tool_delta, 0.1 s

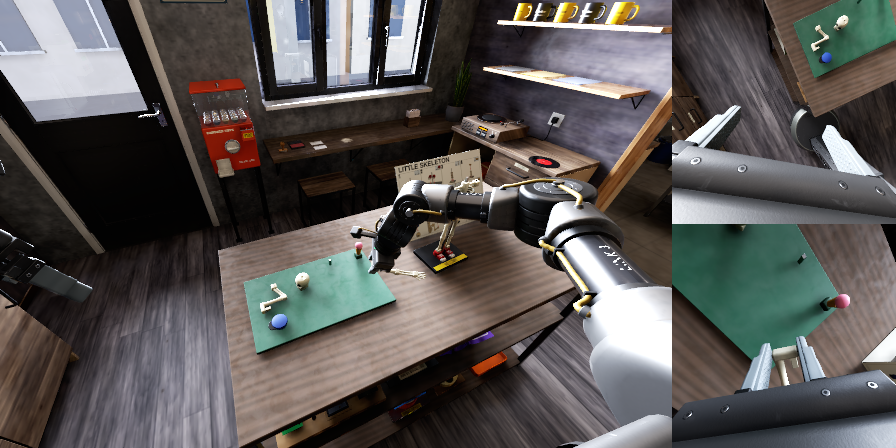R 109 596 542, -17 94 31, 7 -30 95, 33. L -395 287 228, 7 96 25, 97 0 -26, 110. Base. Camera 730, 0 63 78, 100 0 0

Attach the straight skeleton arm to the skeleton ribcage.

R475527468481514520490 L499498500 B500500500
